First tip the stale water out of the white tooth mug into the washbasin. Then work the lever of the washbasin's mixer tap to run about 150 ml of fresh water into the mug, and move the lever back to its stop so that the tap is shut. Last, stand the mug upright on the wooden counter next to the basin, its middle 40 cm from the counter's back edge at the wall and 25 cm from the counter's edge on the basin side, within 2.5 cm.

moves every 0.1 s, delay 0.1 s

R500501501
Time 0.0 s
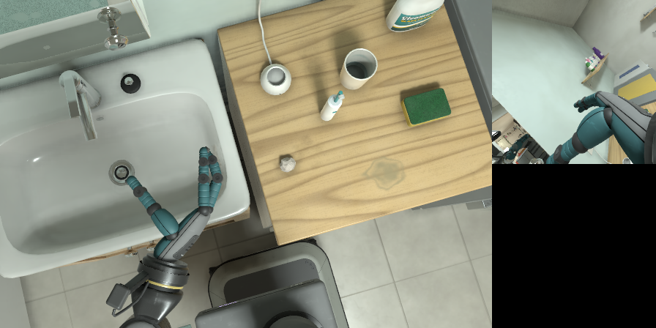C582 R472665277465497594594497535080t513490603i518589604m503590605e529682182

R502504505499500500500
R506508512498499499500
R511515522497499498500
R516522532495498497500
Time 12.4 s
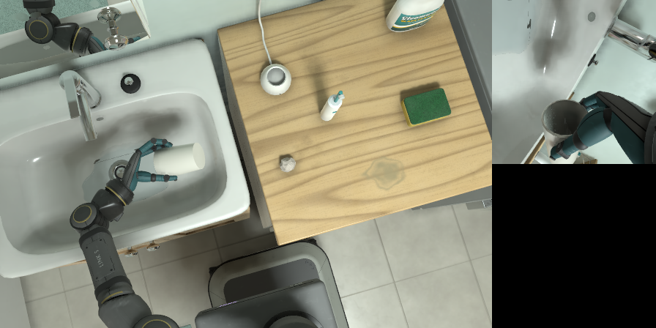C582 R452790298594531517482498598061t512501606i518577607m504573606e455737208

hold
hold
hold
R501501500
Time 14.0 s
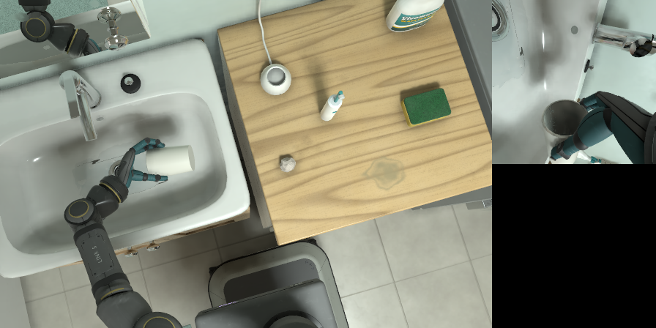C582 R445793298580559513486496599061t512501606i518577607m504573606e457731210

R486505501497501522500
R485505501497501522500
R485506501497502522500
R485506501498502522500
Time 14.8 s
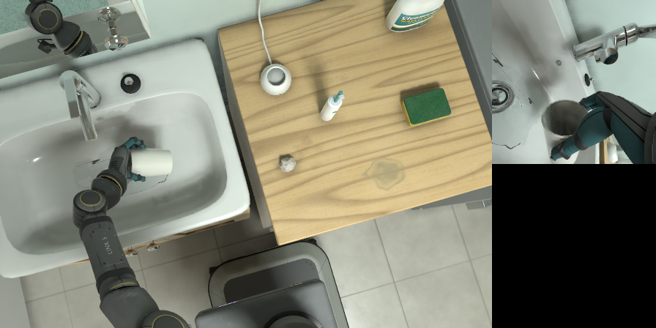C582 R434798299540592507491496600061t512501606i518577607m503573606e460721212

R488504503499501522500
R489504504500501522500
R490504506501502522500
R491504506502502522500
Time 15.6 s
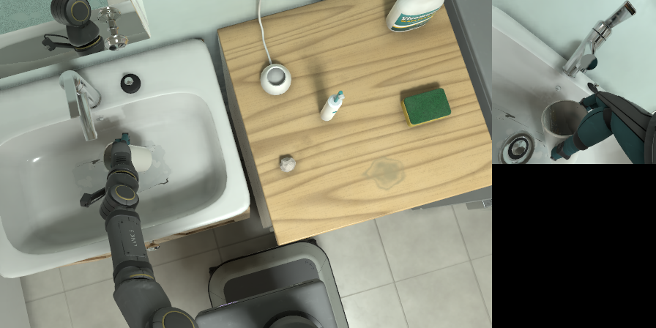C582 R423801303482598510499490599061t512501606i518577607m503573606e465714215

R492504506503502521500
R491504506502502522500
R491505507502502522500
R491505507502501522500
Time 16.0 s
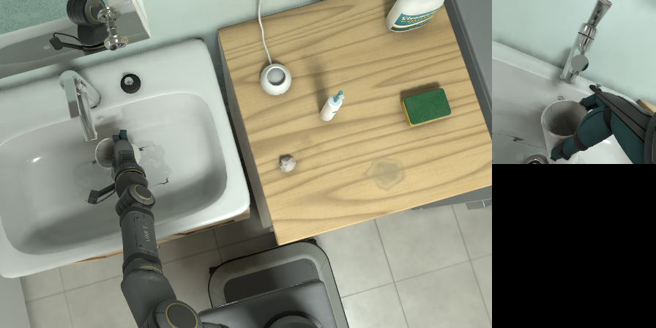C582 R419802305456589514505487599061t512500606i518576607m503572606e465715219

R492505505502501520500
R493505505502501518500
R494510505502501515500
R495516506502501512500
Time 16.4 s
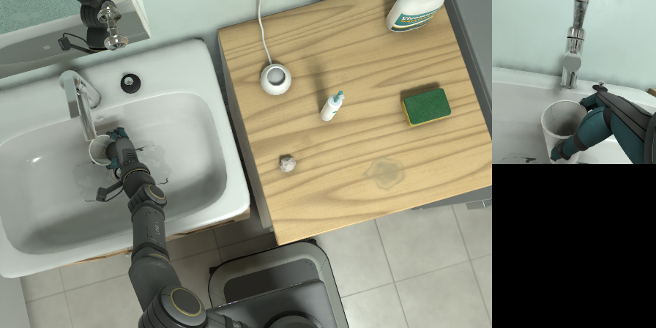C582 R416803307438577516509486599061t512500606i518576607m503572606e466717223

R497523505501500508500
R499525505
R500523504500500502500t503526500
R501517503
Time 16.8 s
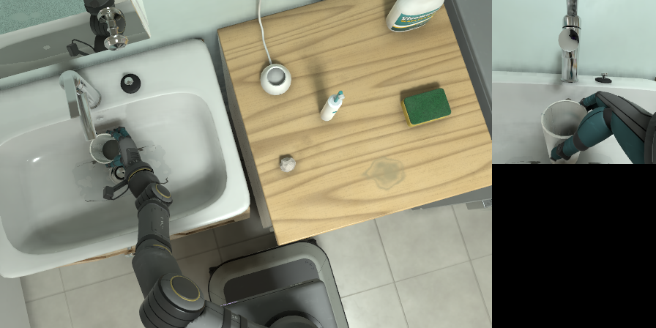C582 R414811309432571517510486598061t512500606i518576607m503572606e465724227

R501510501
hold
hold
hold
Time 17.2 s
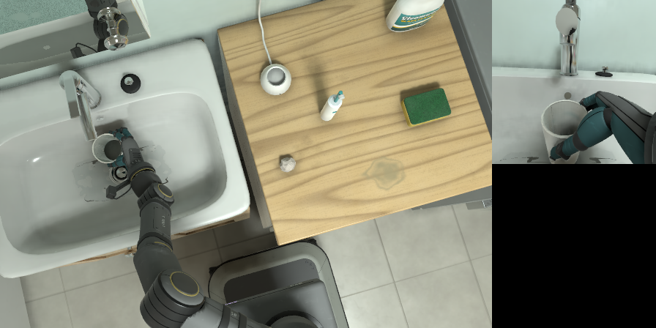C582 R414814310431571518511486598061t513500606i518576607m503572606e464728228

hold
hold
R500500501
hold
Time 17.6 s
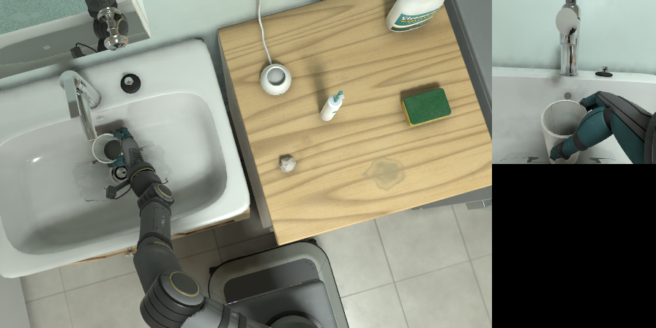C582 R414814310431571518511486598061t513500606i518576607m503572606e464728228

R500500500
R500500500
hold
hold
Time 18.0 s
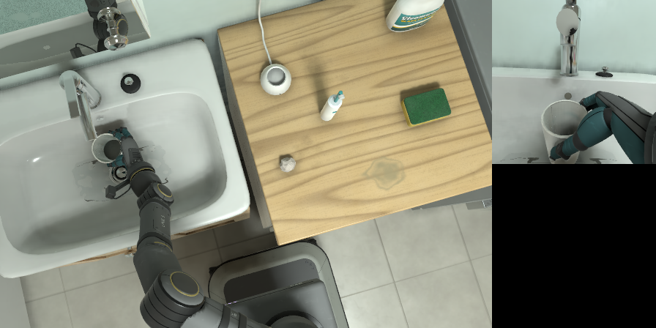C582 R414814310431571518511486598061t513500606i518576607m503572606e464728228

R500501501
R500503502
R500505503
R500506503t500526500
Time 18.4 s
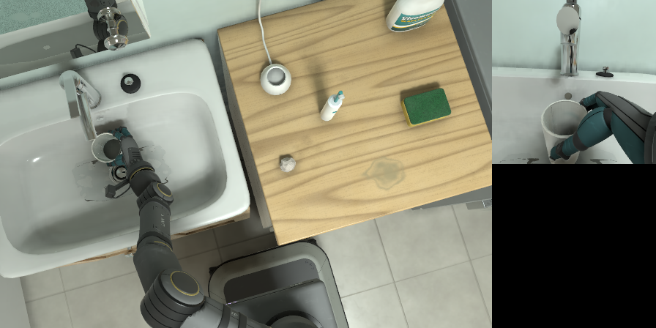C582 R414815310431571518510486598061t513500606i518576607m503572606e464728229

R500506502
R501500500
hold
hold
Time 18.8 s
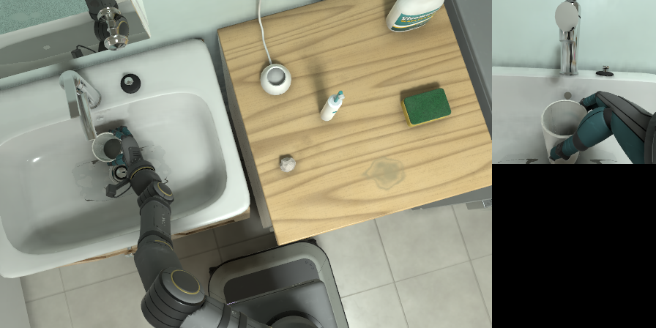C582 R414815311431571518511486598061t512500606i518576607m503572606e464729229

R500501500
hold
hold
R500501501t501518501i499491500m500493499
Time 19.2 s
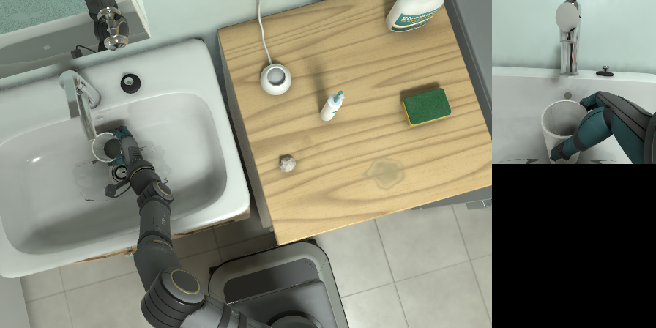C582 R414815311431571518511486598061t512500606i518576607m503572606e464729229

Rt500505501i500497500m500498500
Rt500499500i500501500m500501500
Rt500499500i500502500m500501500
Rt500499500i500502500m500502500
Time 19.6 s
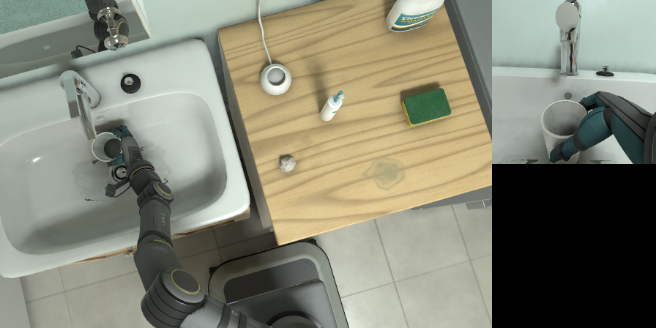C582 R414815311431571518511486598066t512497605i518578607m503573606e464729229

Ri500502500m500503500
Rt500498499i500504499m500508499
Rt500496499i500508498m500513499
Rt501494498i500509497m500513499
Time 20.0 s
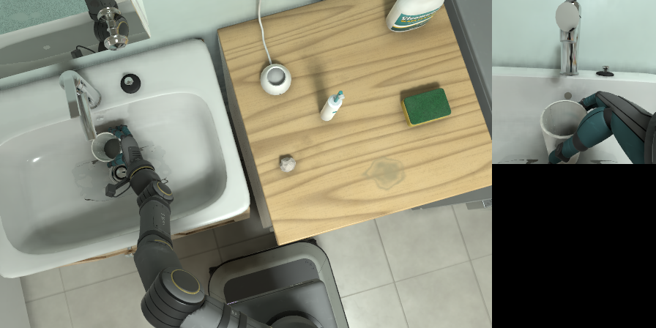C582 R414815311431570518511486598074t512494605i518582606m503581606e464729229

hold
Ri500503499
Rt500499500
hold
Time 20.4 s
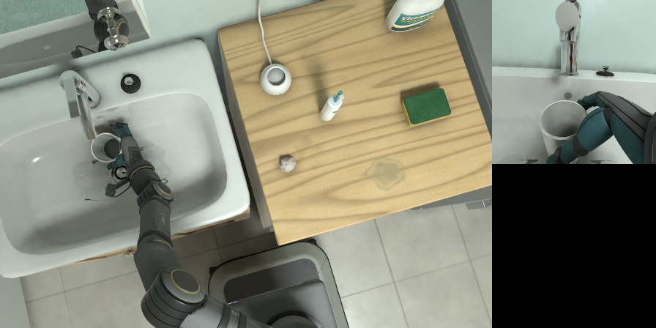C582 R414815311431571518511486598080t513490603i518589604m503589605e464729229

hold
hold
hold
R502500500
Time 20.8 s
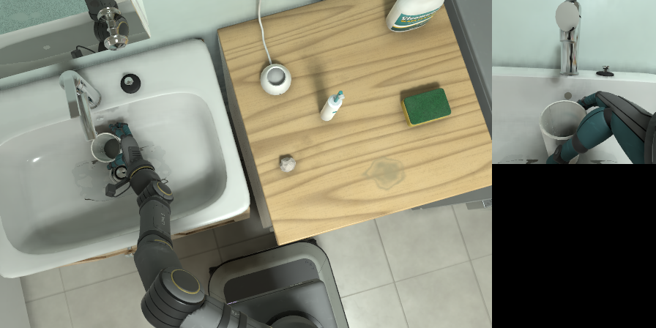C582 R414815311431571518511486598080t513490603i518589604m503589605e464729229

R507494498
R513486497
R519474496500500499500
R521464497499501498500
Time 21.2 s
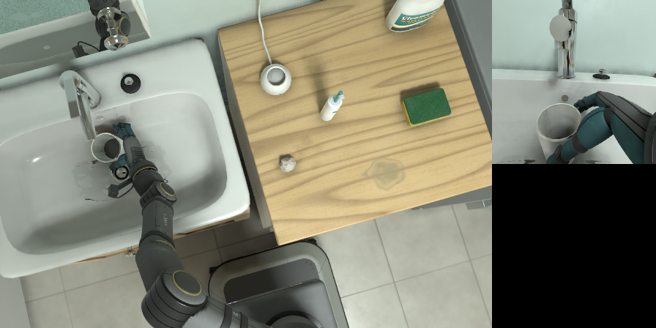C582 R417812310431571518511486598080t513490603i518589604m503589605e465726229

R516452501497503496500
R508444505494504495500
R498439506493505494500
R493439506492506494500
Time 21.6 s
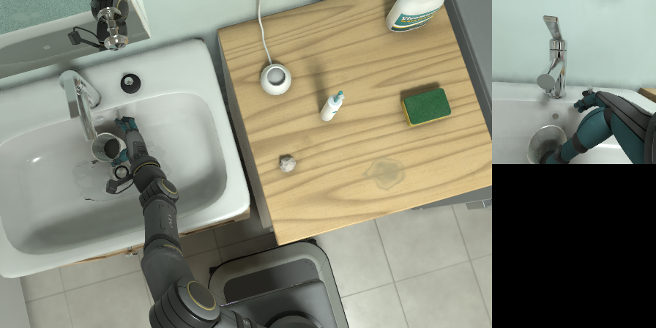C582 R422791311436575517514490598080t513490603i518589604m503589605e474707225

R488443502493506494500
R486449499493505494500
R486457497495504495500
R489466498496504497500
